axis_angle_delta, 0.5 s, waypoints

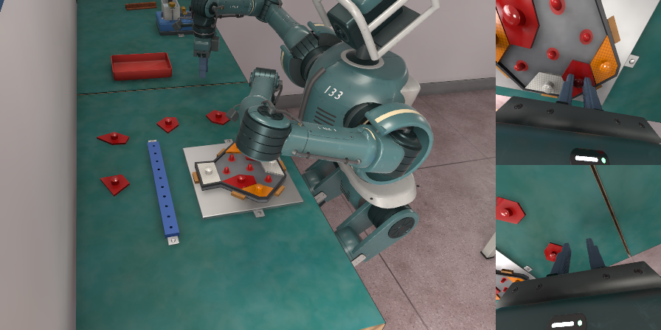R 328 -383 108, -1 0 -100, -34 -94 0, 30. L 250 -50 44, 0 0 -100, 2 -100 0, 18. Base. Camera 588 813 762, -26 -72 -64, -96 28 8

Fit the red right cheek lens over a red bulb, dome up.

right position: 0.0 0.0 0.0; rotation: -0.18 0.98 -0.08 0.1
left position: -0.1 -0.2 -0.3; gripper: 3.3
base: 0.0 0.0 0.0
